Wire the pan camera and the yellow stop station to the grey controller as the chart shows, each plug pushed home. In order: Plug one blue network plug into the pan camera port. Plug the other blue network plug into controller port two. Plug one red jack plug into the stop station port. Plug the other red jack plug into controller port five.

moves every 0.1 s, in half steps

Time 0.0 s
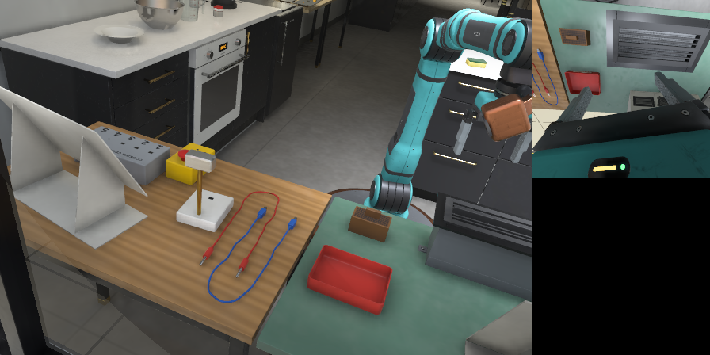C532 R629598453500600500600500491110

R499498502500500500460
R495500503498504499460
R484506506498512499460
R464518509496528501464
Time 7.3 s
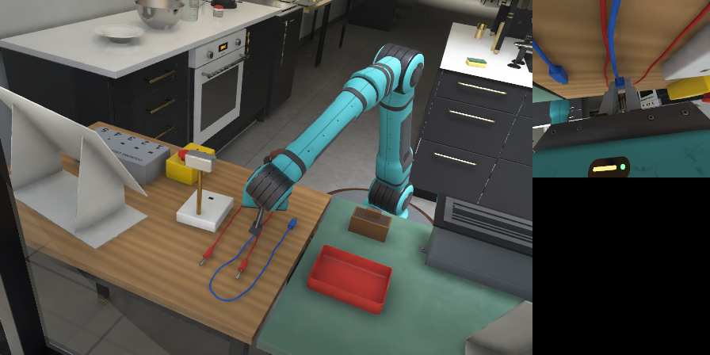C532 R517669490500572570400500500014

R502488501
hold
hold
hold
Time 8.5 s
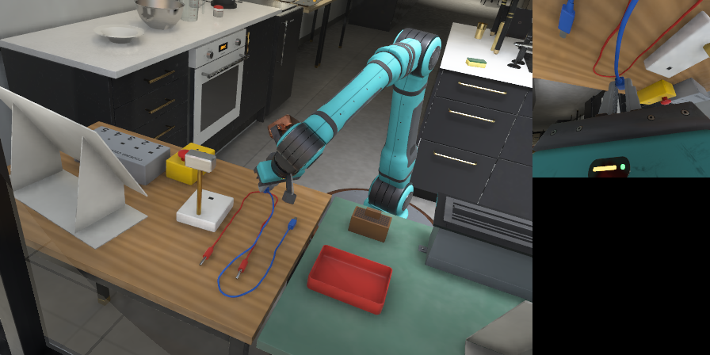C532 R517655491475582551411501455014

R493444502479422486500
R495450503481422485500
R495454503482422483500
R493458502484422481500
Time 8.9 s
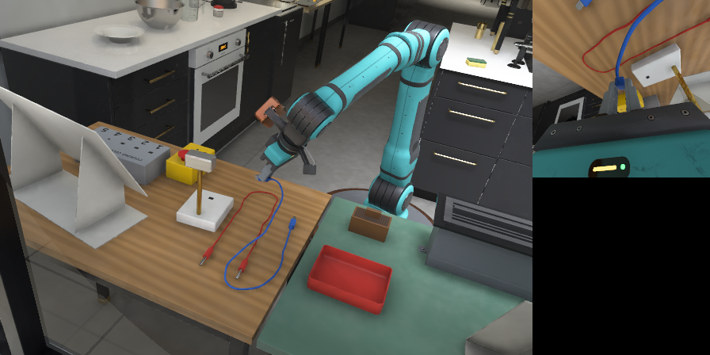C532 R516647491465590528440501420014

R493460502487422480500
R493464502491422479500
R493468504494422478500
R492472506495422478500
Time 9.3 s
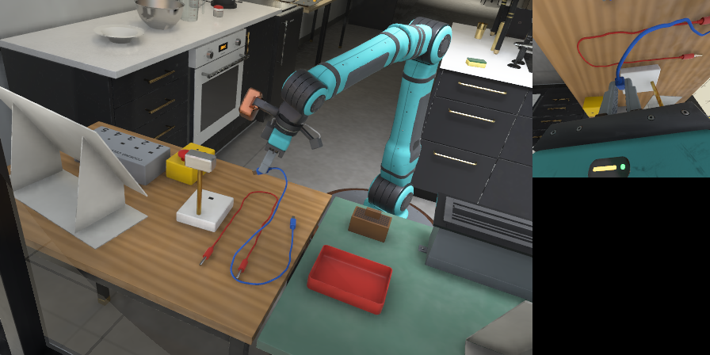C532 R514641491471595505487501401014

R492474508498422477500
R491476510500422477500
R491478510504422476500
R491482512508422477500
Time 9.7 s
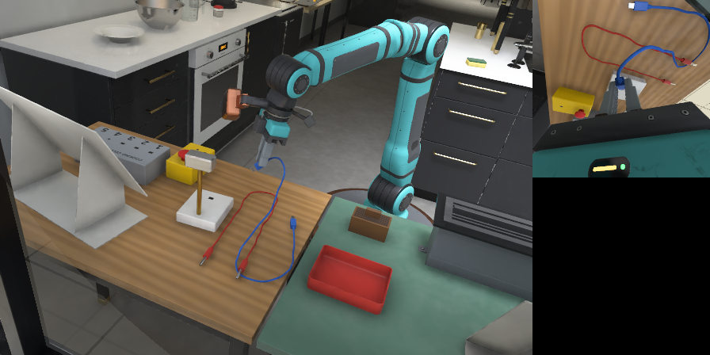C532 R513637492484599495532500405014

R489484511510422480500
R488488513511422480500
R486490515513422481500
R485492517517422482500
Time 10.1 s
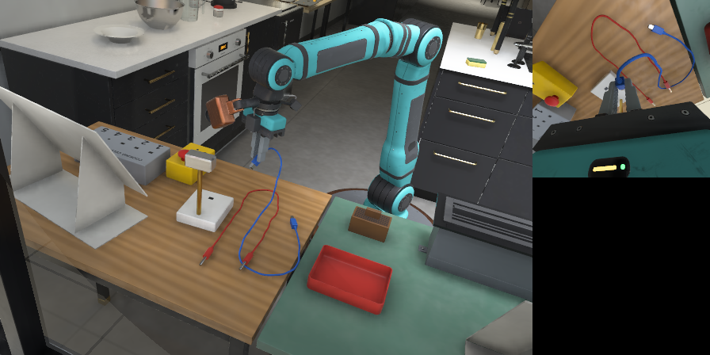C532 R511636494496600497566500425014

R483496516521422485500
R481496518522422487500
R478500519523424490500
R476502519525424490500
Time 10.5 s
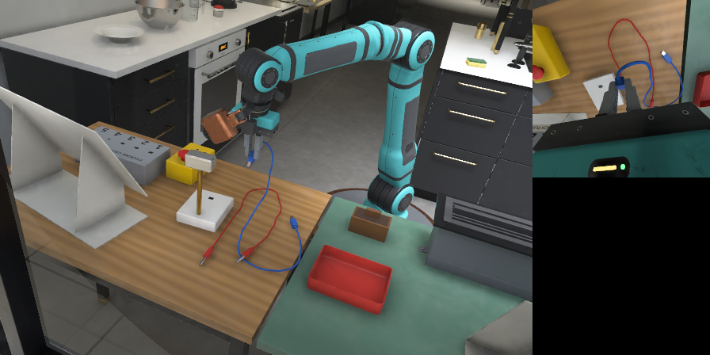C532 R507635497503600509593501462014

R475506518526424495500
R473508518528424497500
R468510518529424501500
R466514518528424503500
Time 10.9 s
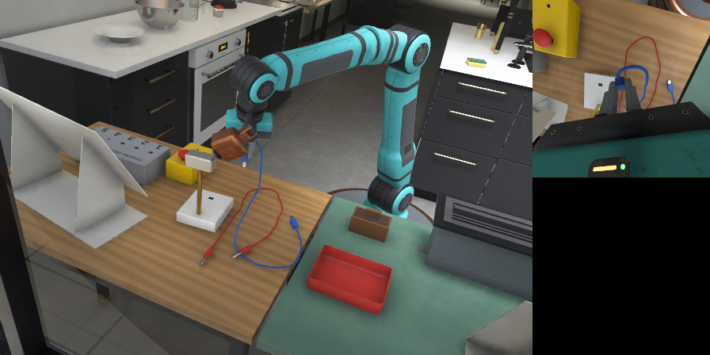C532 R502637500498597525600500506014

R465518516529424508500
R463520513528424512500
R461524513527424515500
R458528512526424517500
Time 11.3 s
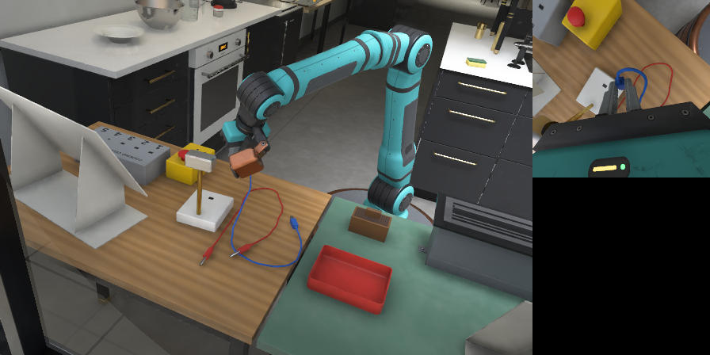C532 R495642502477590537585500553014

R456534509525426521500
R455540505522426525500
R454546500521428528500
R455548498517430529500
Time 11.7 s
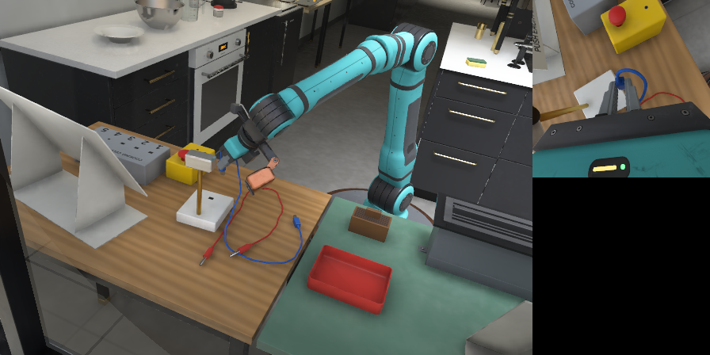C532 R487649503450580533555500584014

R461546492514440526500
R467542485508454523500
R477530479504470516500
R486520476
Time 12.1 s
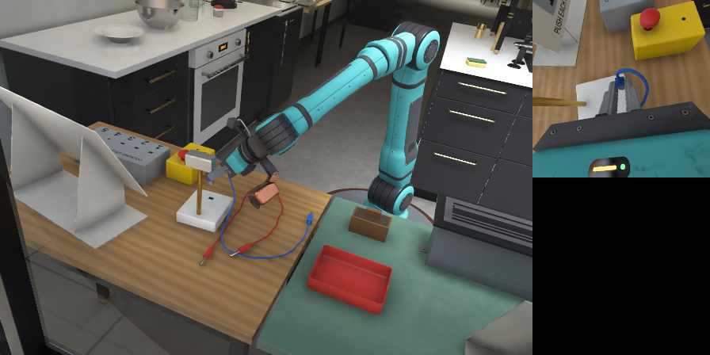C532 R481655501434572523533500594014

R492512477
R494506482
R497504487
R498500493
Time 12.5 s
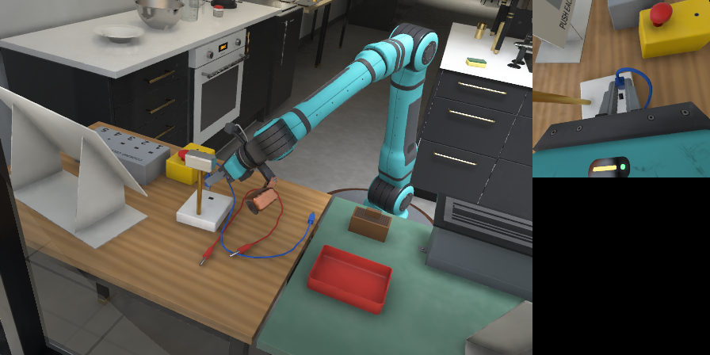C532 R480658497433571521530500595014

R501498496
hold
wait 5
R504500499
R507502496
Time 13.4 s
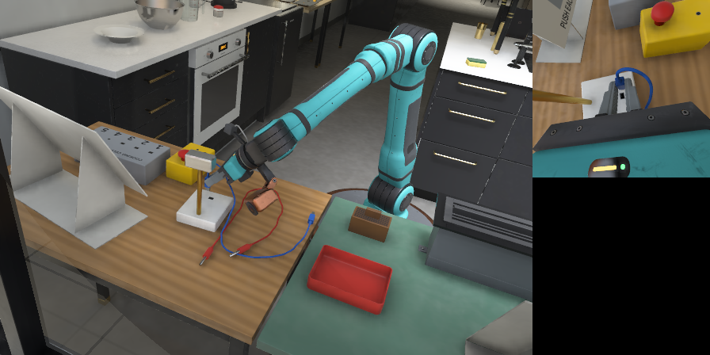C532 R480658496433571521531500595014

R513506489501498502500
R516510486
R516514488
R513516491
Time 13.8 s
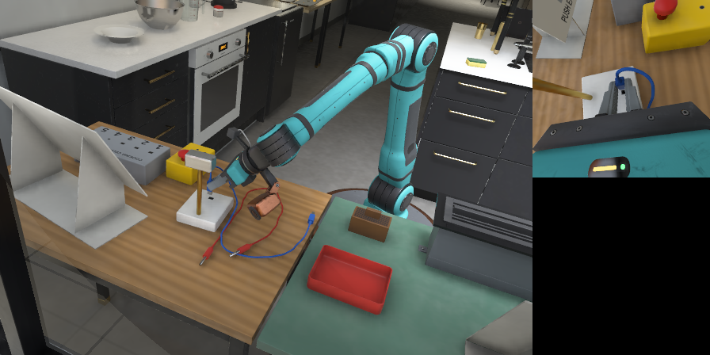C532 R482660494432570521530500595014

R507516498
R504514499
R502512501
R502508501
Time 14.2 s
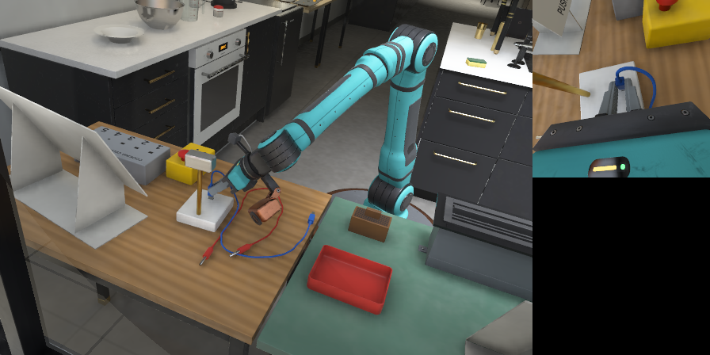C532 R482663494432570521530500595014

hold
hold
hold
R499504502
R499508502
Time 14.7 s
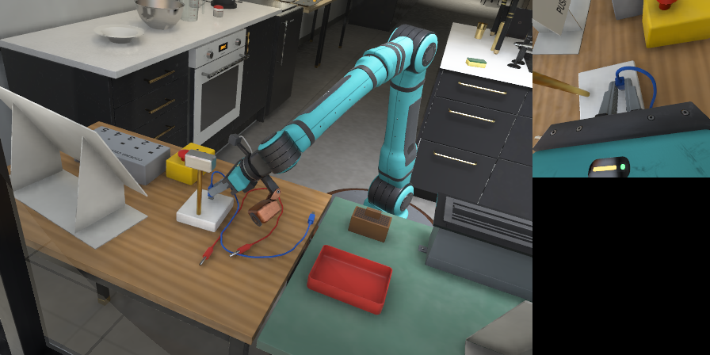C532 R482663494432570522530500595014

R499512502
R499516502
R499518502
R499522502
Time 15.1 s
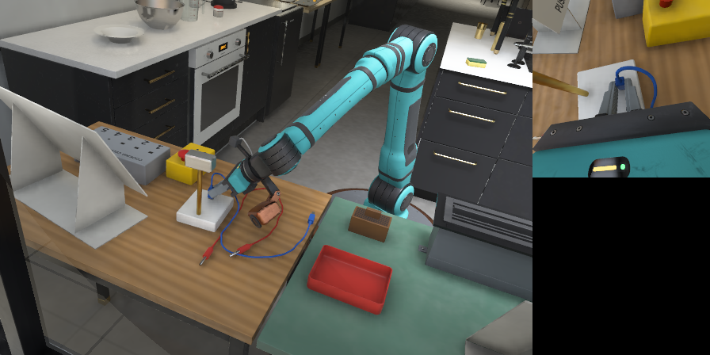C532 R482665494431569522530500595014

R499522502
R499518502499500498500
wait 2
R499512502
R499506502
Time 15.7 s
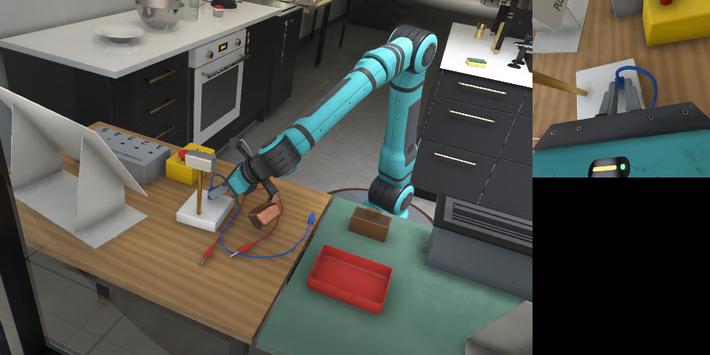C532 R482665494431569522530500595014

R499500502
R499496502
hold
hold
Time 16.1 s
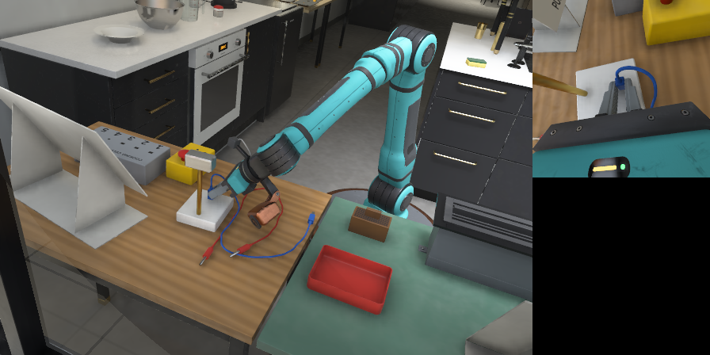C532 R482665494432570522530500595014

hold
R499496502499500502520
hold
R501496502
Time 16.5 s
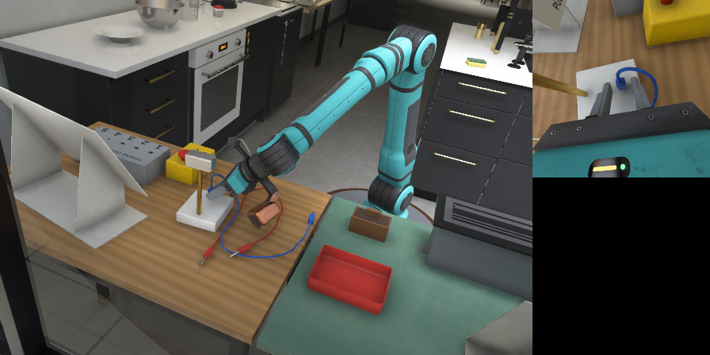C532 R482665494432570521530500595034

hold
R506494502
R508488500
R515478498
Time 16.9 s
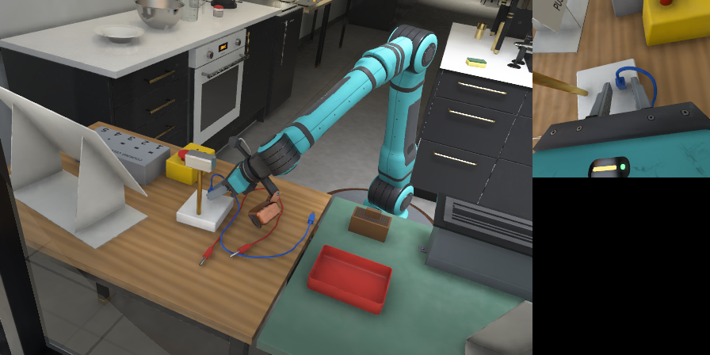C532 R483664493432570521530500595034

R524464494
R539448492501498498500
R555434488501496498500
R568424487501494498500
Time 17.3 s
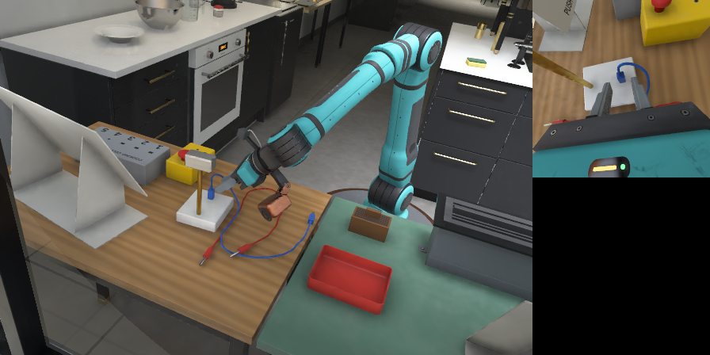C532 R489656492432570521529499596034

R579418484501494498500
R585416485499492498500
R583420485
R571432490498494499500
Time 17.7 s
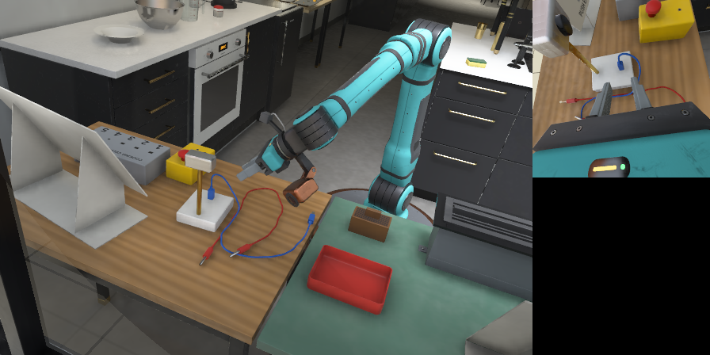C532 R503643489432571518525500597034

R552448493500496500500
R532468496
R517482498
hold
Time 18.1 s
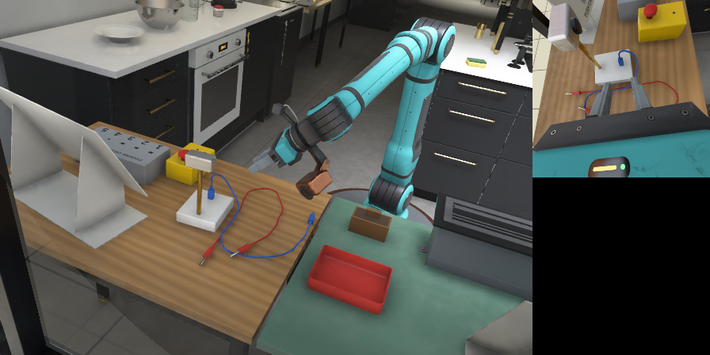C532 R508638488432571517523499597034

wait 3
R504498501
B500499500
R506498502
R506496500 B499498500
R508496500 B499498500
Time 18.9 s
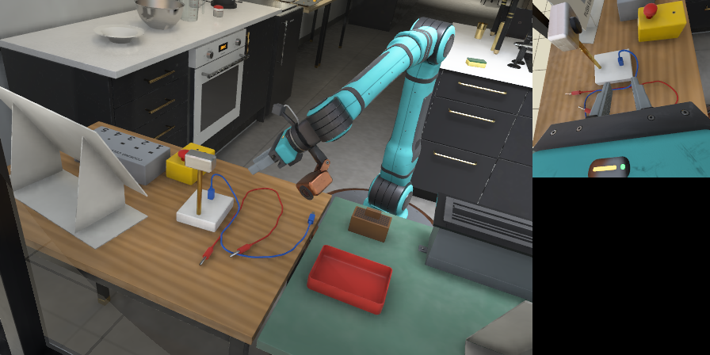C532 R508638488432571517523499597034

R509496498 B499497500
R509498498 B499496500
R511498497 B499496500
R511498499 B499496500
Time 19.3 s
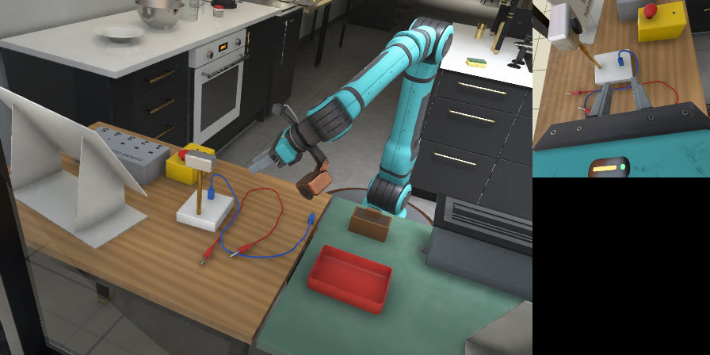C532 R508638488432571517523499597034

R513496497 B498496500
R513496497 B498495500
R516496496 B498494500
R518498494 B498494500
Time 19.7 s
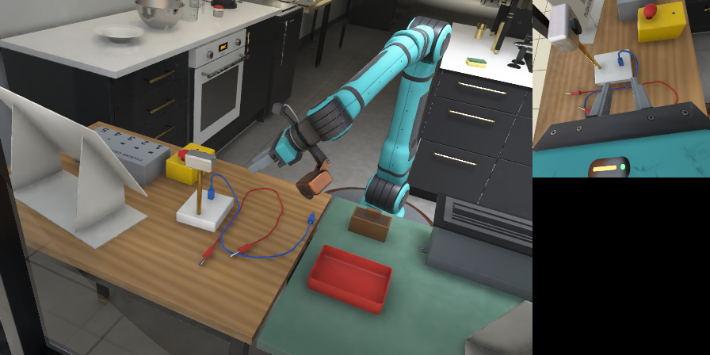C532 R508638488432571517523499597034

R518498494 B498493500
R518496496 B498493500
R518496496 B498493500
R520496495 B497492500
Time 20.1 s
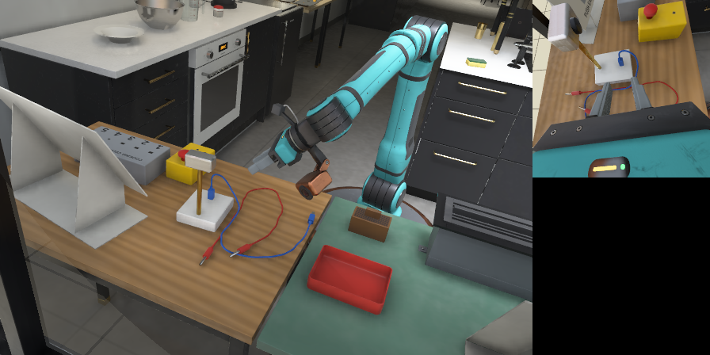C532 R508638488432571517523499597034

R522496494 B497492501
R522498494 B497491501
R525498492 B498491500
R525496492 B497490500
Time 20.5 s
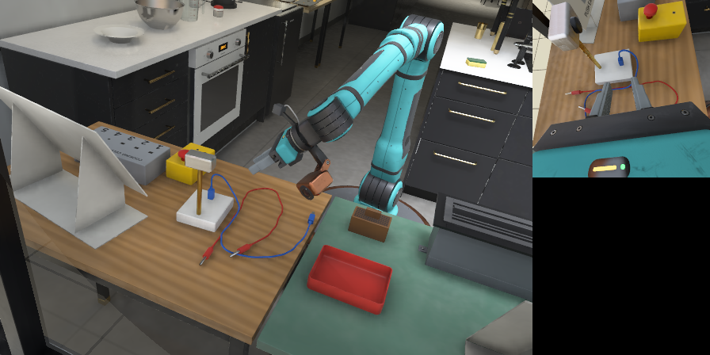C532 R508638488432571517523499597034

R525496492 B497490500
R527496493 B496490500
R527498493 B497490500
R529498491 B497489500
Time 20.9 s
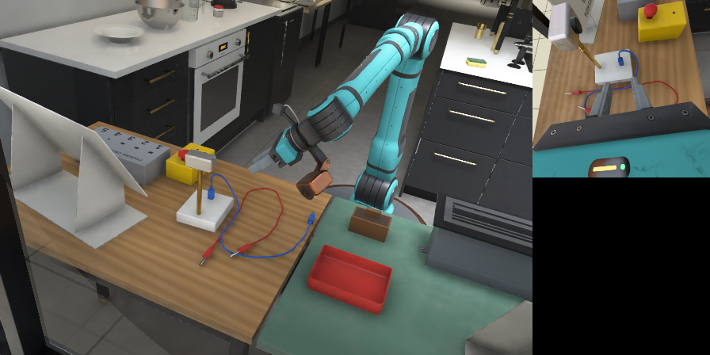C532 R508638488432571517523499597034

R529498491 B497488500
R530498489 B496488500
R532496490 B496488500
R532496490 B496488501
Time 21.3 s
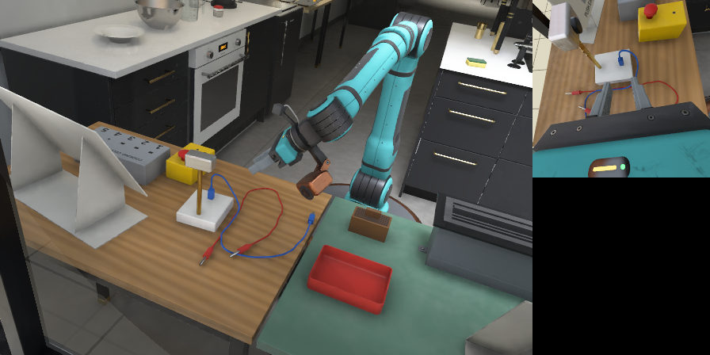C532 R508638488432571517523499597034

R532498490 B496487501
R534498488 B496487500
R534498488 B495486500
R534498488 B495486500
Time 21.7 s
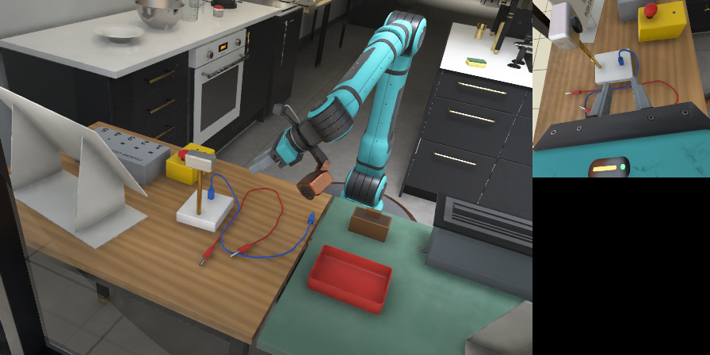C532 R508638487432571517523499597034

R536498489 B495486500
R537498487 B496486500
R537496487 B496485500
R537496487 B495485500
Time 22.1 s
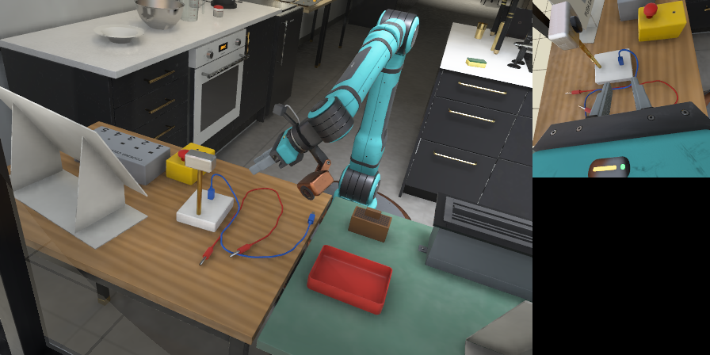C532 R509638487432571517523499597034

R539496487 B495485501
R540496488 B495484501
R541498486 B495484500
R539498486 B495484500
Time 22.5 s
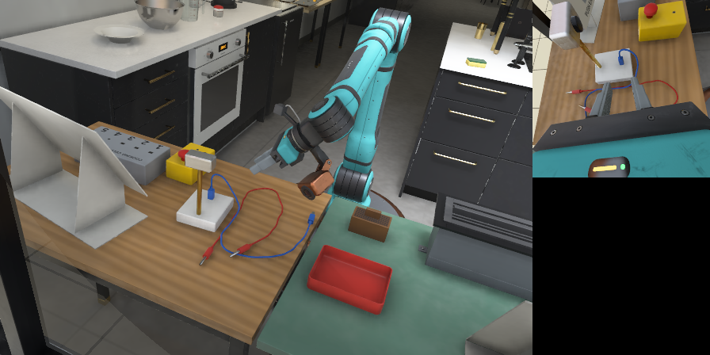C532 R509638487432571517523499597034

R539498487 B495484500
R541498486 B495483500
R541498486 B495483500
R541498486 B495483501
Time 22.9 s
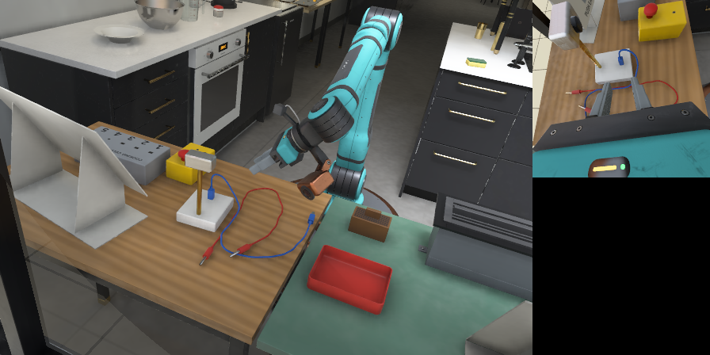C532 R509638487432571517523499597034

R543498485 B494483501
R543498487 B494483500
R543496485 B494483500
R541496484 B495483500
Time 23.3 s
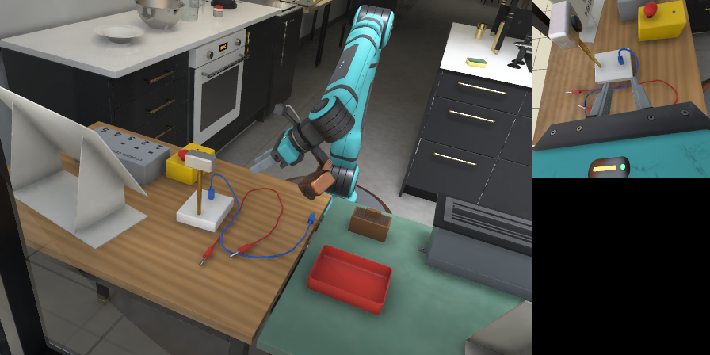C532 R509638487432571516523499597034

R543498485 B495483500
R543498485 B495482500
R543498485 B494482501
R543498485 B494482501
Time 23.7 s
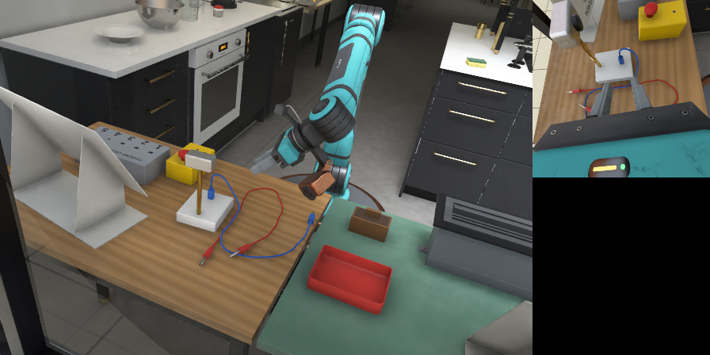C532 R509638487432571516523499597034

R543498485 B494482500
R543498485 B494482500
R543498485 B494482500
R545498485 B494482500
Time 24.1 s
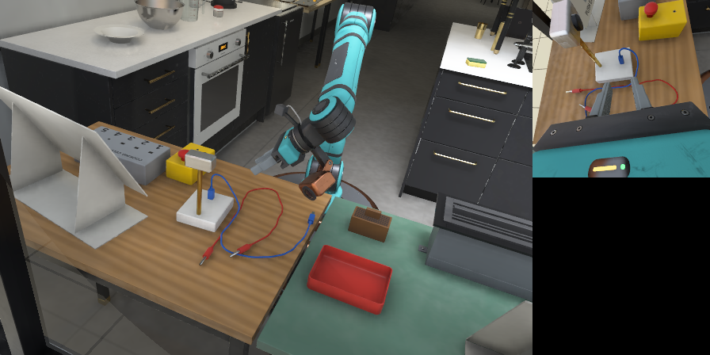C532 R509638487432571516523499597034

R545498485 B494482500
R545498485 B494482501
R543496485 B495482501
R545496485 B495482500
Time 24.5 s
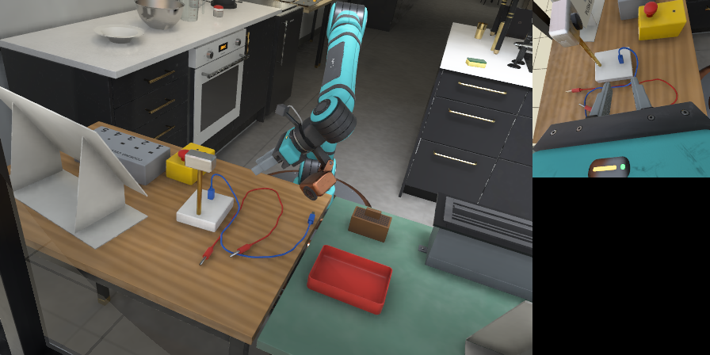C532 R510638487432571516522499597034

R543498485 B494482500
R545498485 B494482500
R543498485 B494482501
R544498483 B494482500
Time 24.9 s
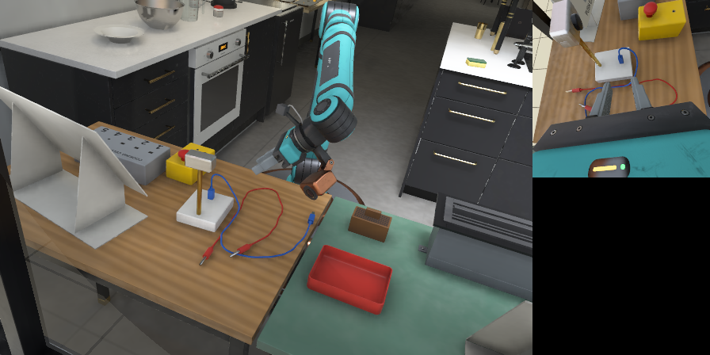C532 R510638487432571516522499597034

R543500485 B494482500
R543498487 B495482500
R543498487 B495482501
R541498484 B494482501
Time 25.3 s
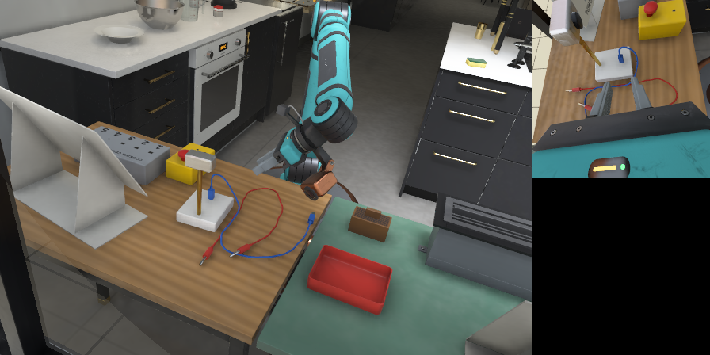C532 R510638487432571516522499597034

R541496486 B494482500
R543496487 B494483500
R541498486 B495483500
R543500485 B495483500
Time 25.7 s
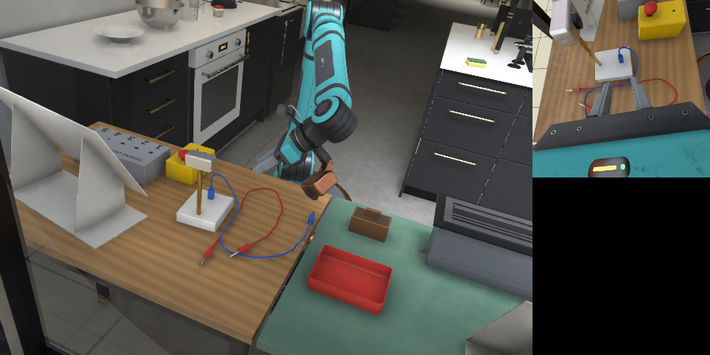C532 R511638487432571516522499597034

R541500484 B495483500
R539498486 B494483501
R539496487 B494484501
R539496487 B495484500
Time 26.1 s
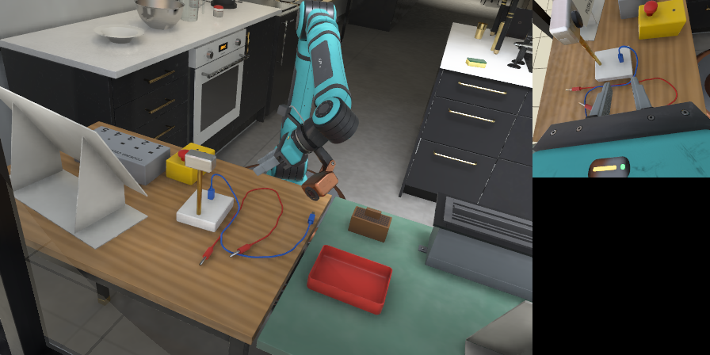C532 R511638487431571516522499598034

R539498487 B495484500
R539500486 B495484500
R539498487 B495484500
R537498487 B495485500
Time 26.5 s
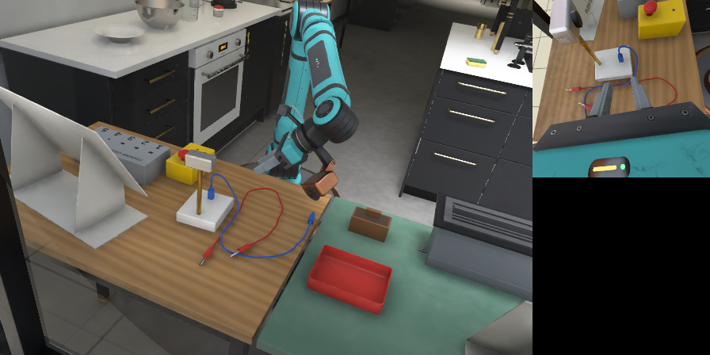C532 R511638487432571516522499598034

R537498487 B495485501
R536498489 B496485501
R534498488 B496485500
R532498488 B496486500
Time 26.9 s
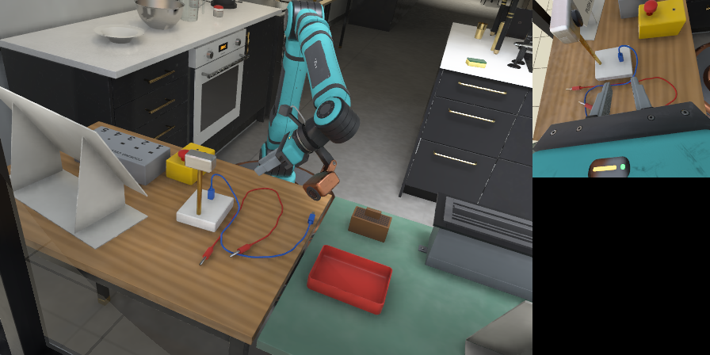C532 R512638487431571516522499598034

R534498488 B495486500
R534498490 B495486500
R532498490 B496487500
R529498491 B496487500
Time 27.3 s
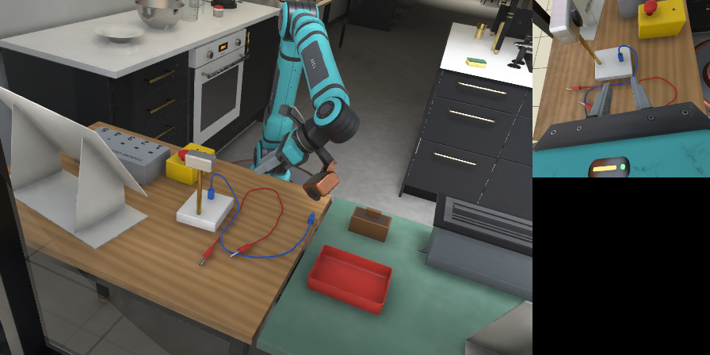C532 R512638487431571516522499598034

R530498489 B496487500
R527496491 B496488501
R527496491 B496488501
R528498489 B496489500
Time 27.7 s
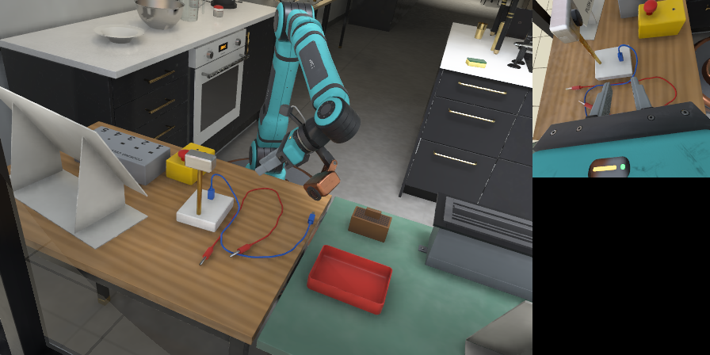C532 R512638487431571516522499598034

R527498493 B496489500
R527498493 B497489500
R525498492 B497489500
R521498491 B497490500
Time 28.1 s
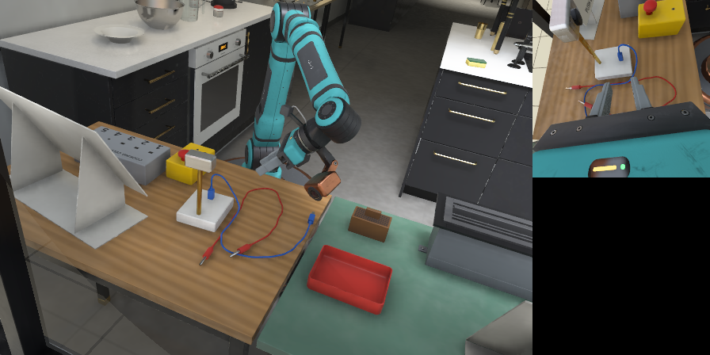C532 R512638487431571516522499598034

R520498493 B497491500
R522496494 B497491500
R520498493 B497491500
R520498495 B497491500
